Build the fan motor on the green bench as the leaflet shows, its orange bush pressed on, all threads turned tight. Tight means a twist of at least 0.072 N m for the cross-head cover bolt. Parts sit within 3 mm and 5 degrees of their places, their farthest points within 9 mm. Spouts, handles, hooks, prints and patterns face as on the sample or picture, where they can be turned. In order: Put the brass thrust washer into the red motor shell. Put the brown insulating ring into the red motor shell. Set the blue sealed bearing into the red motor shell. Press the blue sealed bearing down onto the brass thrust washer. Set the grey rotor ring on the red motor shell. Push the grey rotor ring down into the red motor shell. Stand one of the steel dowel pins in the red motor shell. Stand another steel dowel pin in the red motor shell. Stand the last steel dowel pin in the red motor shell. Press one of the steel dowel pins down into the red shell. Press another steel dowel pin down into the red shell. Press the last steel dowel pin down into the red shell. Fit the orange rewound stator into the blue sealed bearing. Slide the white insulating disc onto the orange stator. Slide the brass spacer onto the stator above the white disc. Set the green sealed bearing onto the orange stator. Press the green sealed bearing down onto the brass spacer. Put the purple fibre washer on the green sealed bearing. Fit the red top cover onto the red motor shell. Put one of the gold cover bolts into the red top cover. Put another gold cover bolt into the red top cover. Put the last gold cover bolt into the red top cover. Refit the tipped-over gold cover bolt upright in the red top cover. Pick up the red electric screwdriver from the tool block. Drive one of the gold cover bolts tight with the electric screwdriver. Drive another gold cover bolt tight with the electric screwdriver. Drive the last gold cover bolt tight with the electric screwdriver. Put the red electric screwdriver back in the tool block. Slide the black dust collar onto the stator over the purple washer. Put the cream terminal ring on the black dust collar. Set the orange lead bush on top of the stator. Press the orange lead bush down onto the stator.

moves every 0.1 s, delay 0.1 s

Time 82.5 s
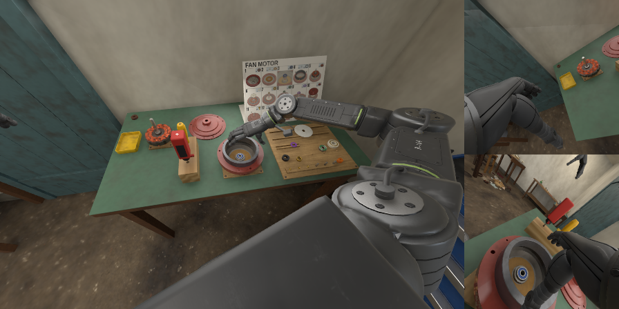C553 R510617347489599499402489482081t513470591i518609592m503608593r490609589l475602573e596562310 L387554297500600500545500411081t513510603i518411604m503410605r489410602l476412586e380517203

R483506500502501488500
R490505500501501492500
R495503499
hold
hold
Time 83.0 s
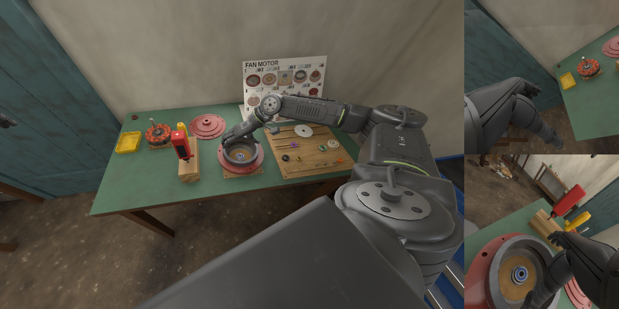C553 R506619347498600500401498483081t513470591i518609592m503608593r490609589l475603573e591564314 L387554297500600500545500411081t513510603i518411604m503410605r489410602l476412586e380517202

hold
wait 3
R500500499500508500500e503494499
R500501499500516500500
R500502499500522500500
R500502499500524500500
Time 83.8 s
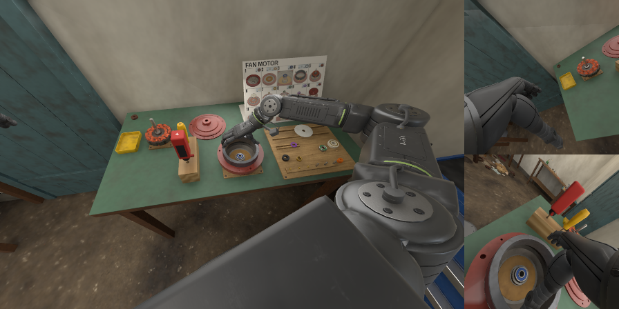C553 R506619347498600500400498497081t513470591i518609592m503608593r490609589l475603572e593562313 L387554297500600500545500411081t513510603i518411604m503410605r489410602l476412586e380517202

R500502498500524501500
R500502498500524501500
R500502498500524501500
R500502499500524500500
R500503499500524500500
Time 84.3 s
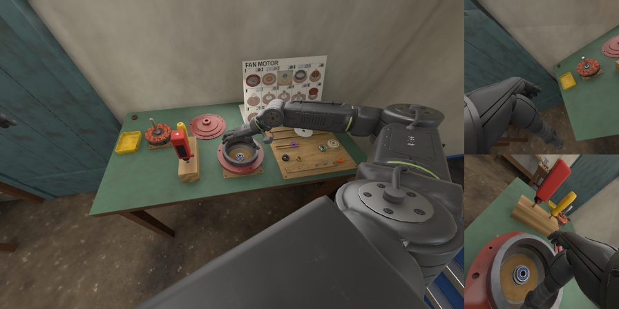C553 R506620347498600500404498528081t513470591i518609592m503608593r490609589l475603572e596561310 L387554297500600500545500411081t513510603i518411604m503410605r489410602l476412586e380517203

R500503499500523500500
R500501499500516500500
hold
hold
R500500499
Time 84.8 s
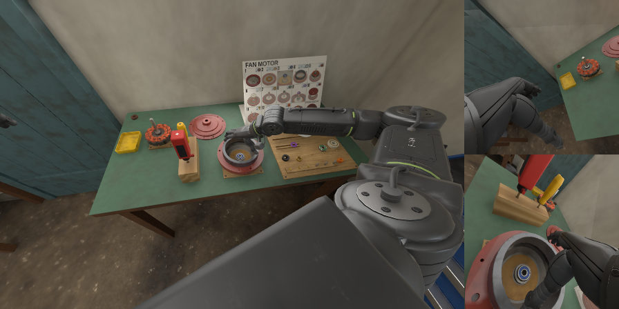C553 R506621347498600501413498550081t513470591i518609592m503608593r490609589l475603572e596561310 L387554297500600500545500411081t513510603i518411604m503410605r489410602l476412586e380517203

hold
hold
R500502499
R500504499
R500506499
R500507499
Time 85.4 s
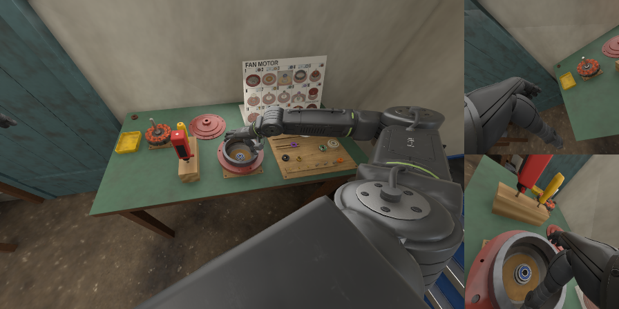C553 R506622347498600501413498550081t513470591i518609592m503608593r490609589l475603572e596562310 L387554297500600500545500411081t513510603i518411604m503410605r489410602l476412586e380517203

R500507499
R501508499
R501508499
R501509499m501500500
R501510499t500501500
